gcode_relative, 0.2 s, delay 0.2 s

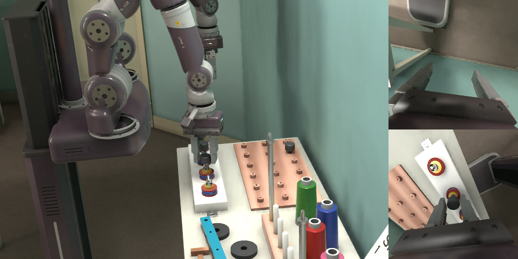R 286 -220 69, 0 0 -100, -94 33 0, 35. L 357 315 121, 0 0 -100, 0 100 0, 94. Base. Camera 198 -1622 776, 4 91 -41, 99 -8 -7

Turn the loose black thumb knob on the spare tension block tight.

T1 G91 G1 X0.0 Y0.0 Z0.0 A0.1 B0.1 C24.1 S35.1
